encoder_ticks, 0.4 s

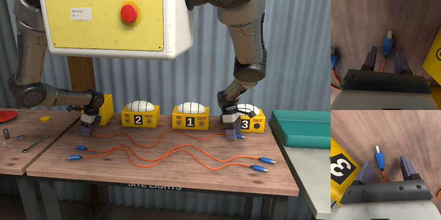R joints 50 13 -91 33 -118 62 -45, 557 -242 26, -5 -24 -97, -98 20 0, 68. L joints 6 34 -26 77 19 -77 114, 391 424 27, -3 28 -96, 100 8 0, 44. Torso joints 599. Base. Camera -587 -300 589, 88 30 -37, 31 -95 -2
2619,2191,1009,2424,709,2752,1531,68,2116,2432,1752,2928,2264,1170,3341,44,599,0,0,2048

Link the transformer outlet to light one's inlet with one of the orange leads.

2612,2172,1014,2380,715,2735,1506,28,2118,2426,1750,2910,2257,1185,3339,4,599,0,0,2048
